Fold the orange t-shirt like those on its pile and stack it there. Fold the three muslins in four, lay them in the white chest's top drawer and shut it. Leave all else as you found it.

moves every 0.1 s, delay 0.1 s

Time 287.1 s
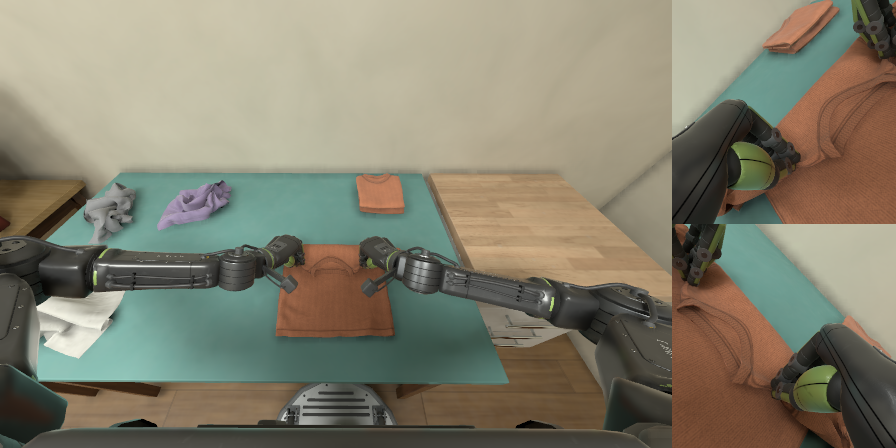C548 R519636338485597520458475588000t513542625i519549625m503550627r487547622l473549609e609589282 L473636340515597520459524412000t514455624i523450626m504454625r487453622l472451609e386568289 E500548

hold
R500497500499501499500 L500496500499500501500
R500494502498501499500 L500493501498500501500
R500491503497500499500e498489509 L500491503497500501500
R501489504496500498500 L500490505497500502500
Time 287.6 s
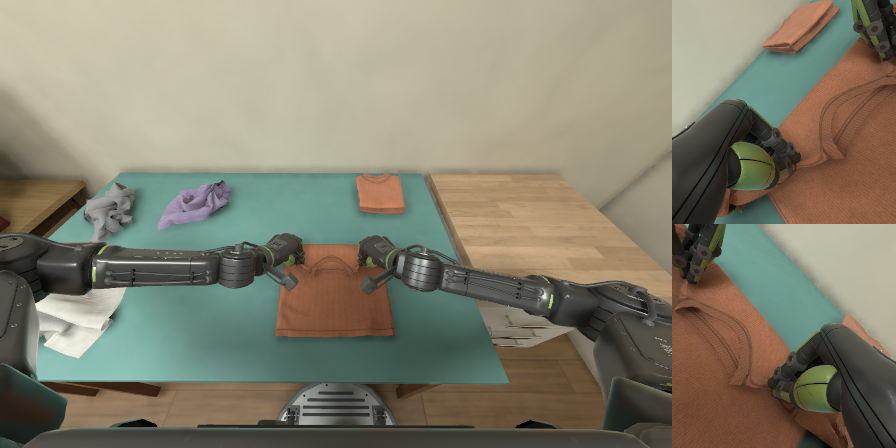C548 R519636339485597519459477588000t514544625i523548625m503550627r487547622l473549609e609588283 L473635340514597519459523412000t515455624i524450626m504454625r487453622l472451609e387567290 E500548

R501489505496500498500 L500489505497500502500
R500489504496500498500 L500489504496500502500
R500490503497500498500 L500490503497500502500
R500493501498500499500 L500492501498500501500t500502501i497500500m500496500r500496500l500496500
R500496500 L500496500
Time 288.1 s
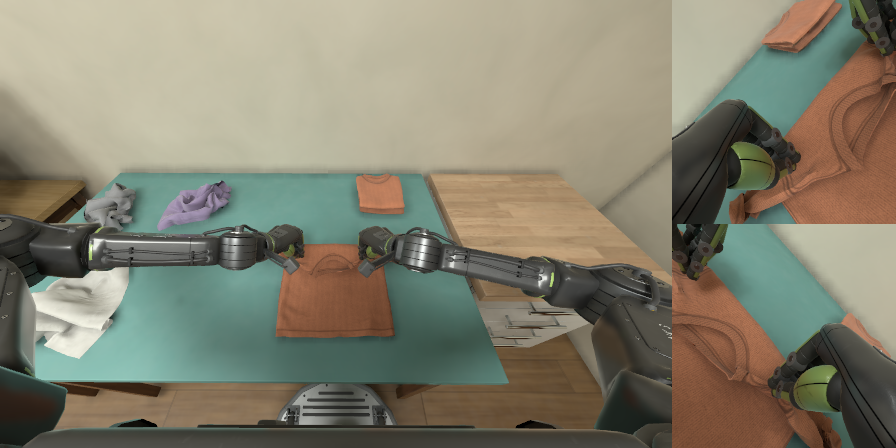C548 R519631341489599511458485590000t514544625i523548625m503550627r487547622l473549609e608583288 L473630342511599512458515410000t515455624i524450626m504454625r487453622l472451609e388561292 E500548

hold
Lt501499499
Lt501498499
Li500502499
Lt501497499
Lt501496499i500502499
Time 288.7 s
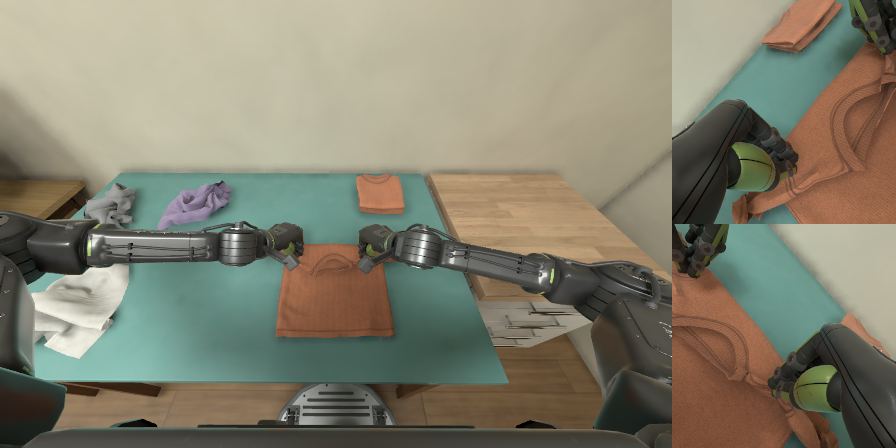C548 R519630341489599511458486590000t514544625i523548625m503550627r487547622l473549609e607582289 L473630343511599511458514410000t514458625i521449626m504450625r487449622l472447609e388560293 E500548

Li500503499
Lt501496499
Lm500501499
Lt501497499i500502499
hold
hold
Lt501496499i499503499
hold
hold
Li500503499
Lt501497499
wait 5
Li500502499
Lt501497498
hold
L500499497501500500500t500504500i500496501m500495501r500495500l500495501
L500500494502500499500t500515501i501486501m500489501r500489500l499487501
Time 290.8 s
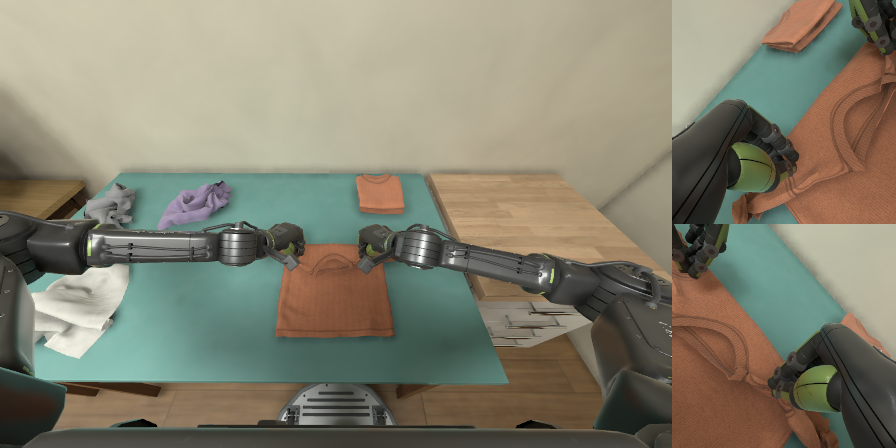C548 R519630341489599511458486590000t514544625i523548625m503550627r487547622l473549609e607582289 L473630343511599511458514410000t514457624i522448626m504450625r487449622l472447609e388560293 E500548

L500502492503500499500t500522501i500481501m499479501r500477501l499481500
L500502491504500499500t500519500i499488499m500484500r500483500l501484499
L500503493503500499500i499490499m500488499r500489500l501490499
L500504496502500499500r500497499l501495500
L500504498t501501500
